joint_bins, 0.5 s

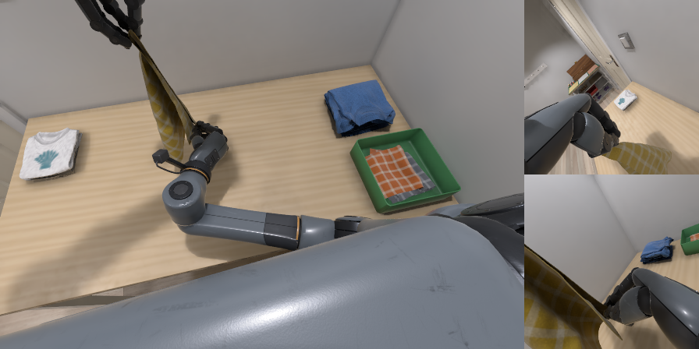R joints 14 5 -63 89 -60 -89 167, 524 35 180, 91 25 -34, 28 -96 2, 0, tips 16 42 124, 24 51 125, 6 50 125, -13 47 121. L joints 122 46 -100 101 104 -106 146, 556 92 421, 0 0 -100, -22 -98 0, 0, tips 15 -40 123, 23 -47 124, 6 -52 126, -13 -48 121. Torso joints 712. Base. Camera 111 -17 667, 44 -12 -89, -26 -96 0

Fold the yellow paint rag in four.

128 128 128 128 128 128 128 0 128 128 128 128 128 128 128 128 128 128 128 128 128 128 128 128 128 128 128 0 128 128 128 128 128 128 128 128 128 128 128 128 128 128 128 128
